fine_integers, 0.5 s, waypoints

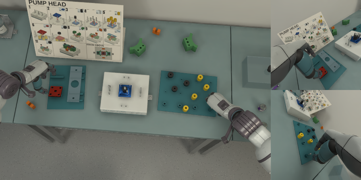R 663 -304 78, 27 -10 -96, 71 69 13, 7, tips 21 39 153, 24 77 155, 9 55 93. L 683 413 160, -5 -20 -98, -97 24 0, 43, tips 21 -15 153, 21 -101 154, 8 -55 93. Base. Camera 250 21 1437, 32 2 -95, 8 -100 1
66332,-30423,7778,11281,26241,242,654,2136,3906,15331,2381,7736,15513,881,5466,9307,68331,41290,15966,18323,-23412,1942,4286,2130,-1459,15316,2127,-10102,15444,844,-5469,9298,0,0,0

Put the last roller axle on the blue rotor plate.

65979,-30147,4720,11274,26235,258,650,2132,3866,15415,2380,7747,15513,882,5464,9257,68337,41260,15979,18323,-23412,1942,4312,2134,-1424,15317,2126,-10067,15443,846,-5470,9310,1,13,4
